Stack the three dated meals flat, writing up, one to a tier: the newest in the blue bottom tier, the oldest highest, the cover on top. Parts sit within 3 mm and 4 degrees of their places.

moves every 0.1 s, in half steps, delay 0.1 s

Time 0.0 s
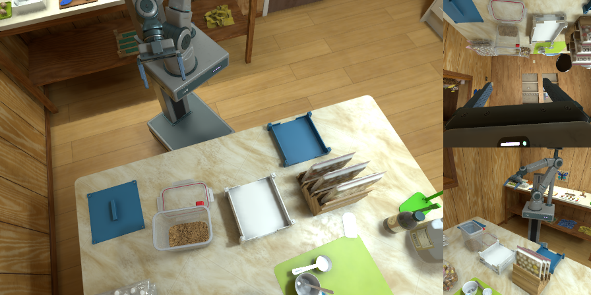C564 R448680392523550417595508531110e465631521

hold
R500494500
R500480500e500482500
R500462500e500464500
R498452499e500452500
R498454499e500454500
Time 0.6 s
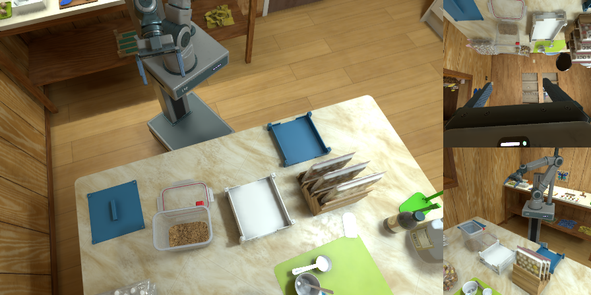C564 R448674392523550417595508531110e465628521

R500464500e498456499
R500480500e498470499
hold
hold
hold
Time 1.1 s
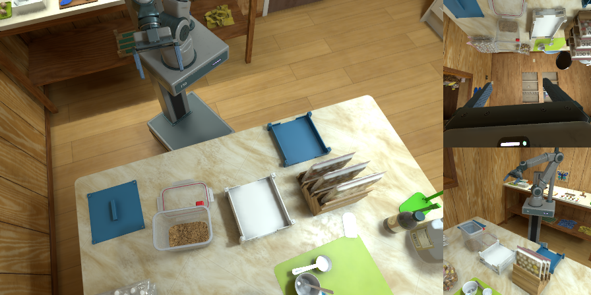C564 R448668392523550417595508531110e465619521

hold
hold
hold
Re517502495
hold
Re517502494
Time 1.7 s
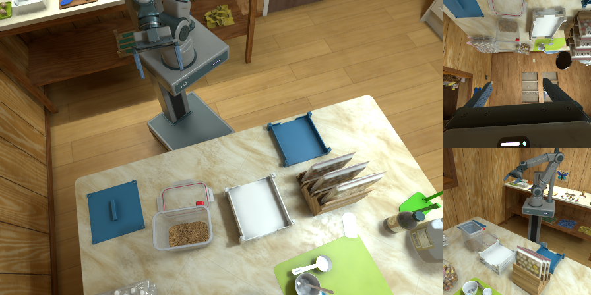C564 R448668392523550417595508531110e466619521

hold
R500500500
hold
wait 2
B506500493
B517500479
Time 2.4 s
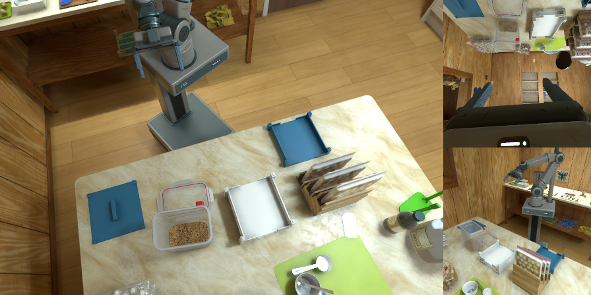C564 R448668392523550417595508531110e468620520

B531499461
B543498445
R500502496 B553497434
B560496428
B563496424
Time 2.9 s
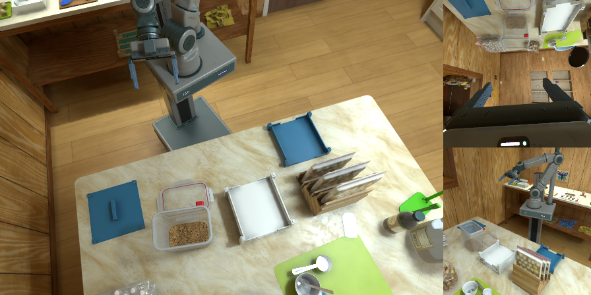C564 R445668381514550414598508520110e481620502

B562496425
B557496430
B550497438
B540498451
B528498467
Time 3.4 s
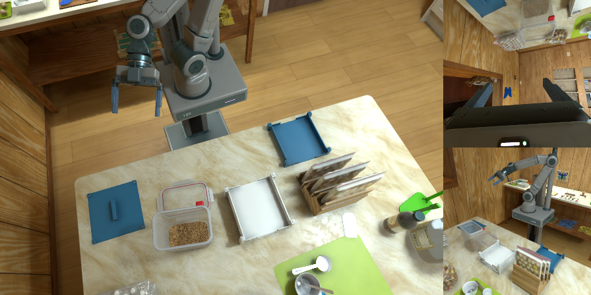C564 R431668354490550414599508492110e498619465

B514499484
R500498504 B505499501
B502499518
B505499532
R503500497 B508500546
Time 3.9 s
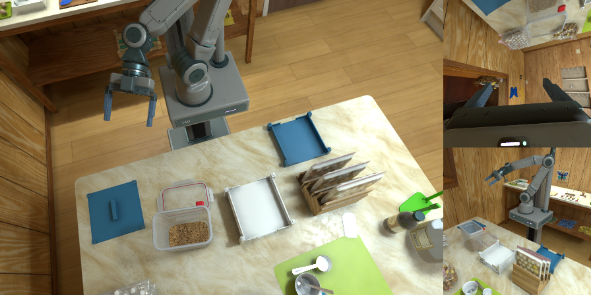C564 R427668348485550415599508487110e501620455

B510500559
B512500569
R500500500 B513500576
R501500498 B514500581
B514500583
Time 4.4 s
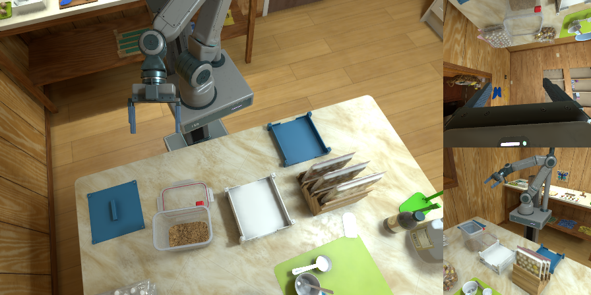C564 R451668339503550413599508507110e501620459

B514500582
B513500577
B512500569
B510500558
B508500545
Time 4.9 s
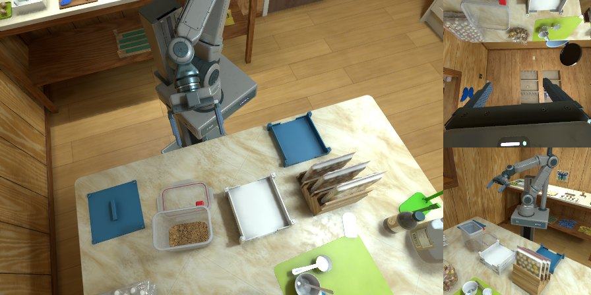C564 R482668335525550417594508533110e499620464

R498500499 B505500530
B503499513
R496500499
hold
hold
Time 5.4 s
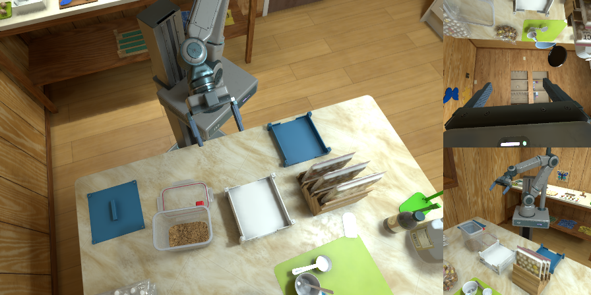C564 R494668336533550420590508542110e498620466

hold
hold
hold
B500500500
hold
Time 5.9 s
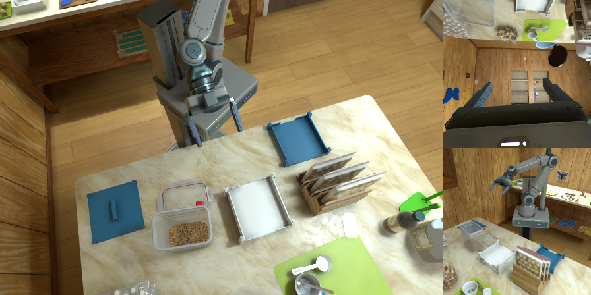C564 R493668336533550420591508542110e498619465

R505504498501496503500
R513508494500490504500
R519512490501484509500
R526516488500480511500
R533520485501476515500
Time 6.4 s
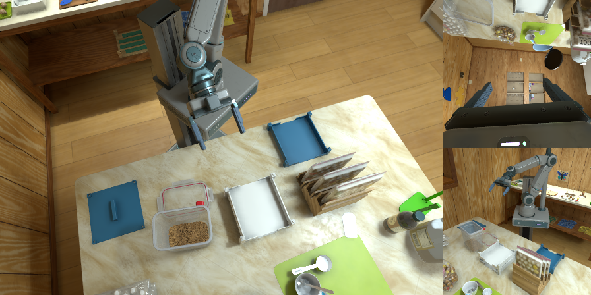C564 R496670334537552423587511549110e496618463

R542524485503472516500e461478462
R548524490508472512500e455478460
R553524496514474507500e453482459
R556526499517476506500e456484458
R561530503518476509500e458484452
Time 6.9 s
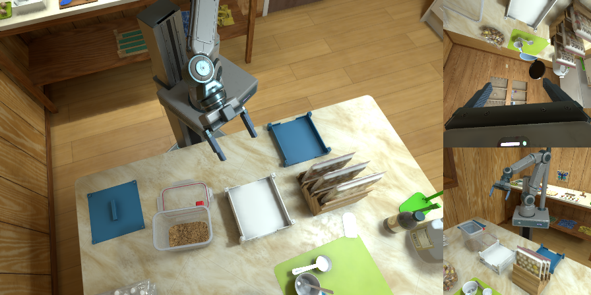C564 R508676332547561437572515568110e487613454

R563532504519474511500e462484446
R567534503520474514500e468486437
R571538505520472516500e474488431
R573542505518472520500e483490425
R574546508516472521500e492492423
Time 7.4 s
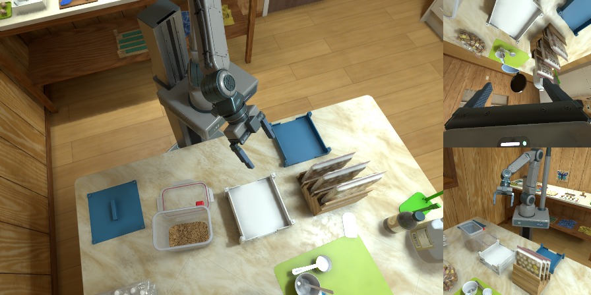C564 R525685333552576460552510585110e478609440

R576548509513474524500e503496422
R579548510510474525500e516500423
R581550511507474526500
R583550511505474527500
R585550512500474528500
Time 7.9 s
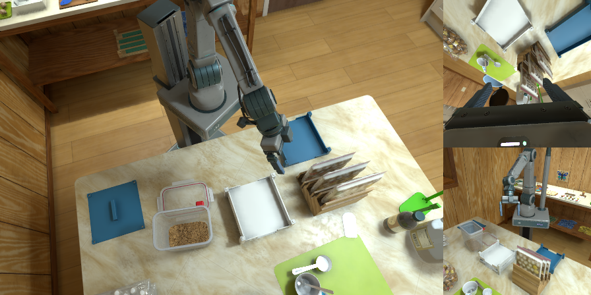C564 R542696336542588477531509595110e480609420

R586550515496476528500e559514445
R587548519492476527500e567516457
R592548523488476526500e574520466
R592546523487476523500e574522472
R587542526486478520500
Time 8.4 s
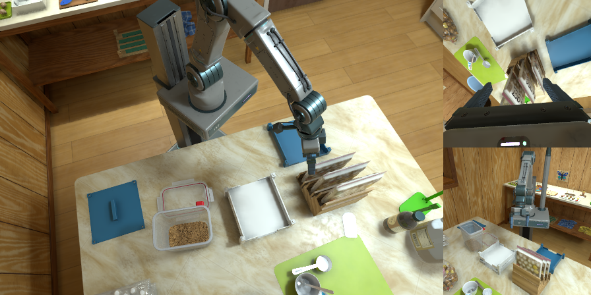C564 R564708340524595481507518598110e494612406

R583536529483480517500
R581532530482480515500
R576530530483482513500
R569526532485484512500
R563524532486484508500
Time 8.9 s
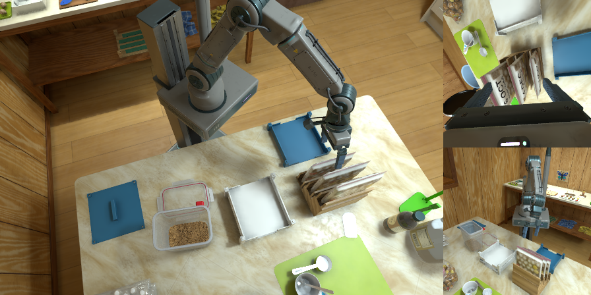C564 R585718347514595472486530594110e512618404

R555520529487486506500
R546516525488488504500
R537512520490490503500
R528508517493492502500
R517506511496496500500
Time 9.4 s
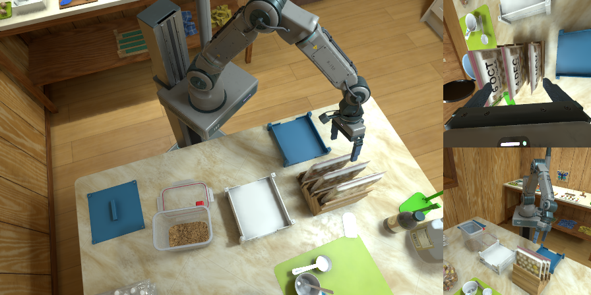C564 R599723355513592463472539588110e523623407

hold
hold
hold
hold
R501500498502500501460
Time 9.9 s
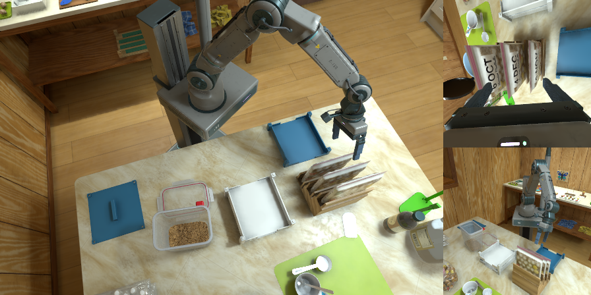C564 R601723356513591462471541587110e524624408

R506504485513500505460
R509508469526500510460
R514512456534500512500
R516510457536498511500
R515514459536498511460e525556415
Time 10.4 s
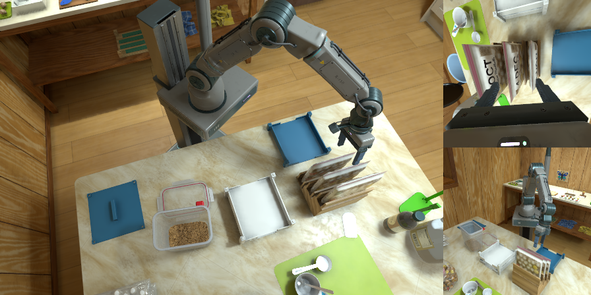C564 R603725349506597478469523592070e527628399

R512524462534500511466
R509546471525500507500
R506560485514500503500
R501554496
R501540498
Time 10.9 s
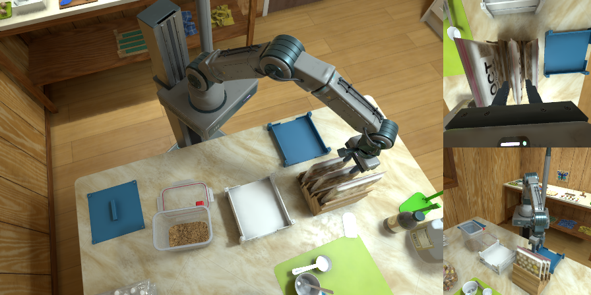C564 R606735342500600500468500595036e534642383

R500522500
hold
hold
R500498500500500500464
hold
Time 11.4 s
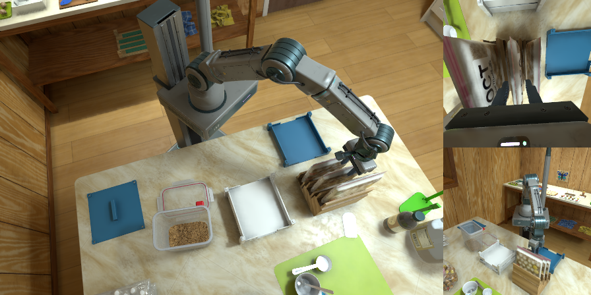C564 R606739342500600500468500595036e535644382

hold
hold
hold
hold
R499464502
R499426502
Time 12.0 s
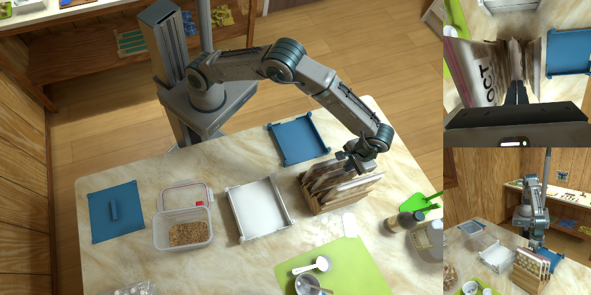C564 R606738342500600499468501595003e535644382

R499382502
R497366501
R499360502
R499370502e479478509
R494396517498494499500
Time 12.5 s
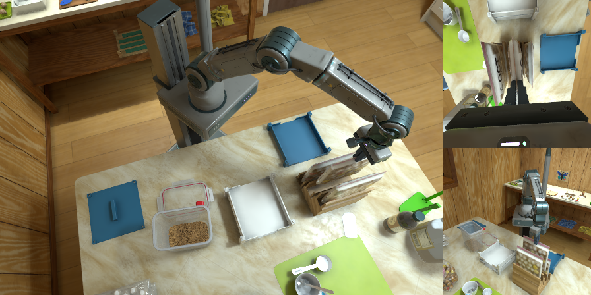C564 R606713342499600500468499595003e531637386

R487426536498486499500
R476460570500474500500
R471482591503462499500
R470494581502448501500
R477496551502438501500
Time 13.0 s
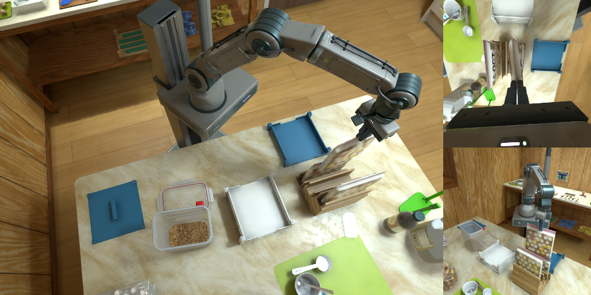C564 R603697352500600500456500590003e523628393

R486498527499430502500
R489498517500426500500
R489494517500424500500
R489494517502426501500
R490496516502426501500
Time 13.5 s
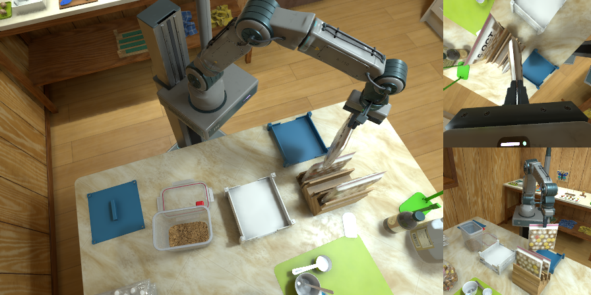C564 R598697364500600500410500544003e517623396

R488496515500426500500e482494491
R488496515500426500500
R489494513500426500500
R491496514501426503500
R493496514501426503500
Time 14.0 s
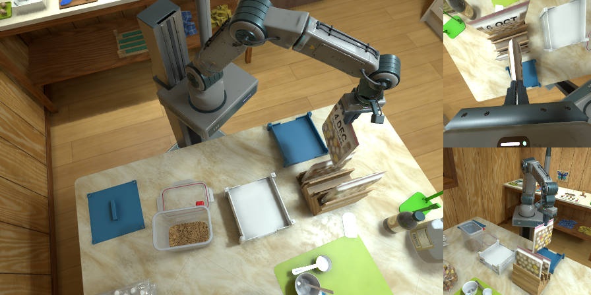C564 R595697367500600500402500480003e513622394

R490496516500426500500
R490498516500424500500
R485500522495426502500
R484510531490428503500
R481520540482428502500
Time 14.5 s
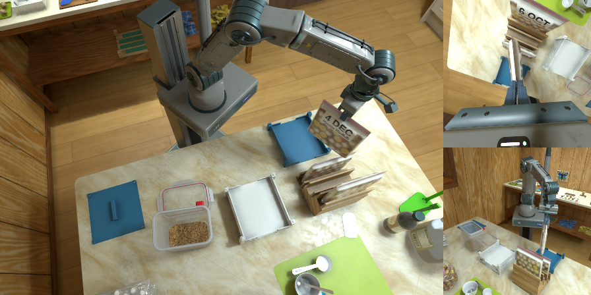C564 R593698371499600499435499424003e510621394

R477526551477430504500
R476532559473432505500e477480540
R476538564468434505500e476480542
R473548567464438504500
R472558571461446503500
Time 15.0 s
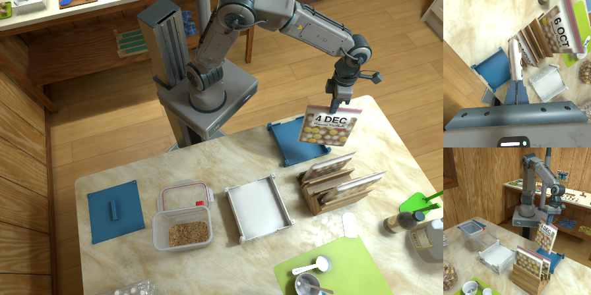C564 R588706384504597477491478403003e504615403

R472572575457462501500
R475582574456476499500
R476586570457486495500
R478584566460490494500
R480566554466492494500
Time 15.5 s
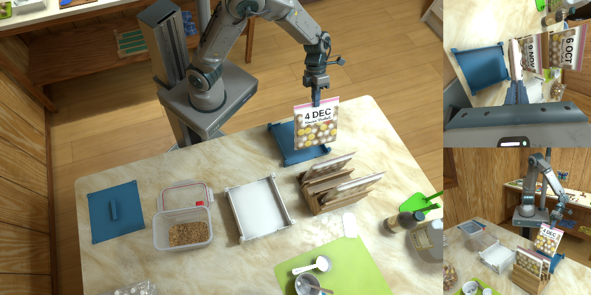C564 R581726402516583446520444420003e511616413

R485546541475494497500
R492522521486496497500
R495506507
hold
hold
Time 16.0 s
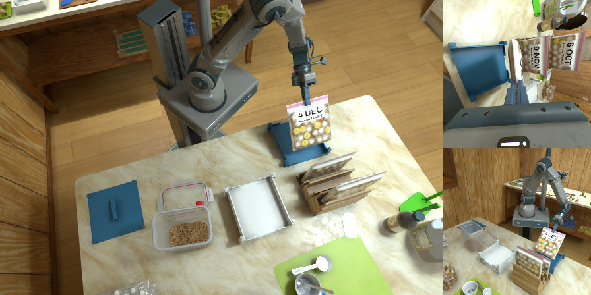C564 R578737411522572434522431431003e526623417

hold
R497528497494500500500
R496564494494498500500
R496592494
R499594497e582570492
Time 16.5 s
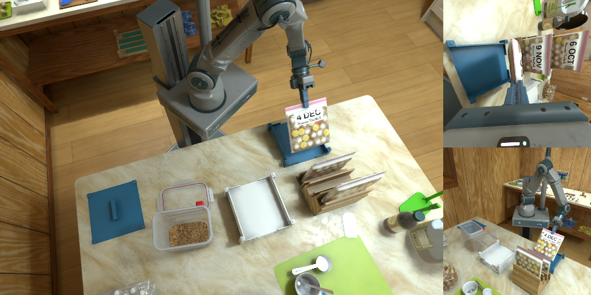C564 R577743410522571433522430433003e531627417

R497582497496500499500
R500564496
R502542494
R500528494
R500516494
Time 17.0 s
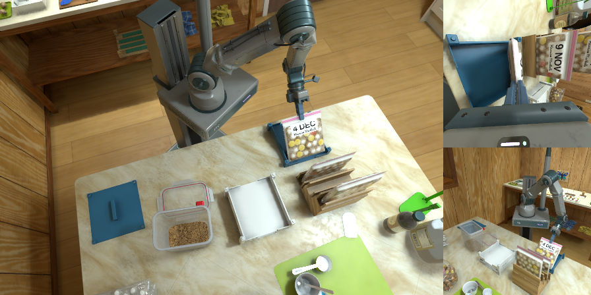C564 R577763409522571433522430432003e547641415

R500510496498500499540
R501502498498500499540
R501500498498500499540
R501500498498500499517
hold
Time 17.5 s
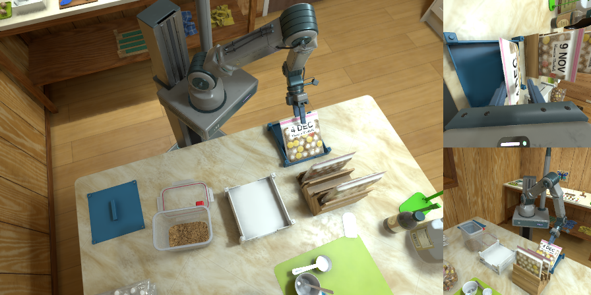C564 R577766408522571433523430433043e549644415

hold
R499504502
R494520517
R488540534
R487554540
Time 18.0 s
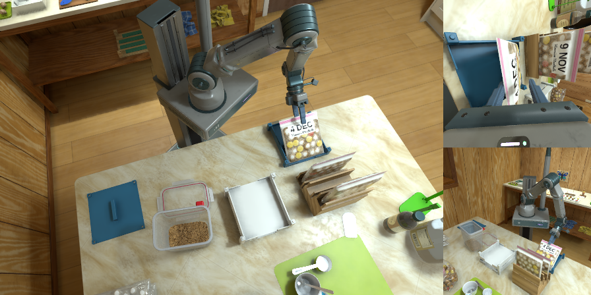C564 R577767409522571433522429433050e550645416

R489560536
R491564529
R491564524
R492554521
R493542519
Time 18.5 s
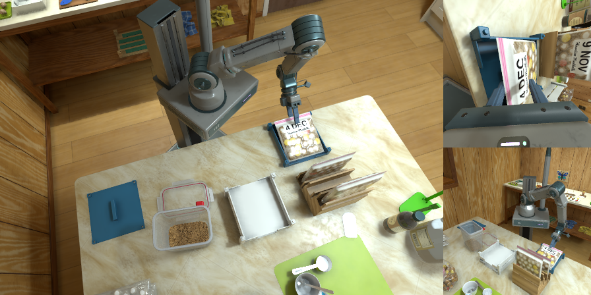C564 R574783418522571433522429433050e561660423

R493530519
R492522521
R495514519
R494508517
R496502511
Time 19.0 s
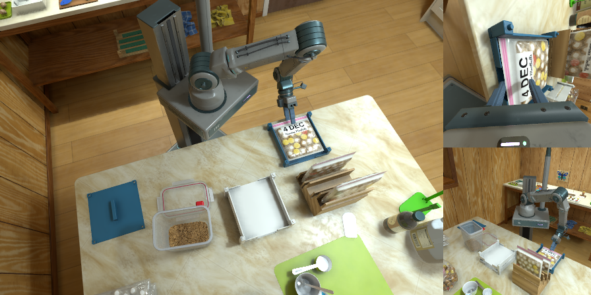C564 R572791423522571433522429433050e564668428

hold
hold
hold
R501498492
R504496484
R502496482
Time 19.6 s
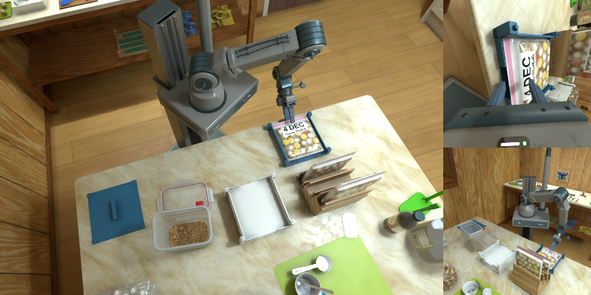C564 R572791424522571433522429433050e565669428

R499498487
R498500493
hold
R498498506
R495498513
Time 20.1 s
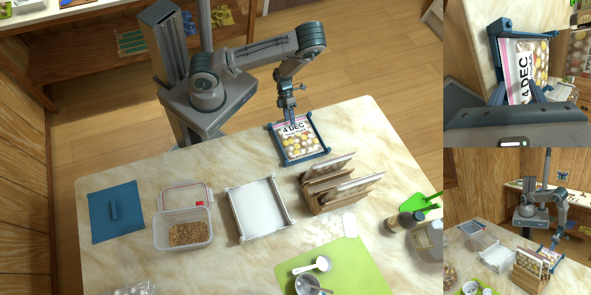C564 R572791421522571433522429433051e564668427

R495498513
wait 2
R500500500
hold
R501500498
R502500494
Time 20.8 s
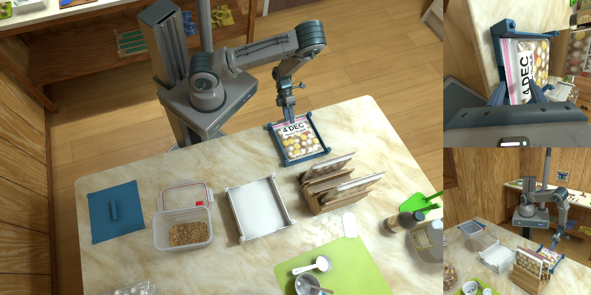C564 R571790423522571433522429433050e564668428

R503500492
R503500492
R502500494
R503500492
R501500492
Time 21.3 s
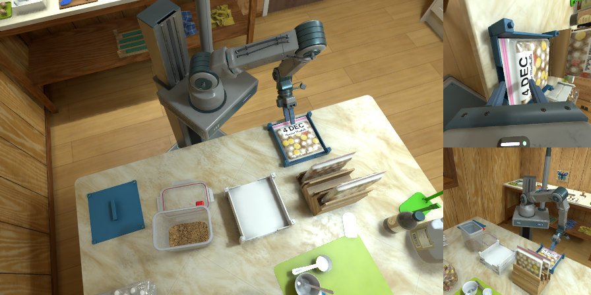C564 R572790422522571433522429433051e564668427

hold
R499498502e501504496
R497498509
R495498513
R497500509
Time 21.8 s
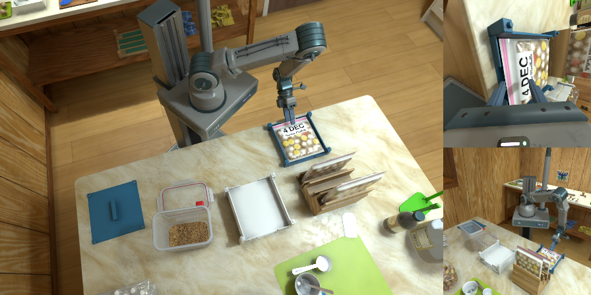C564 R572790422522571433522429433050e564668426

hold
hold
hold
R500498494
R502498488
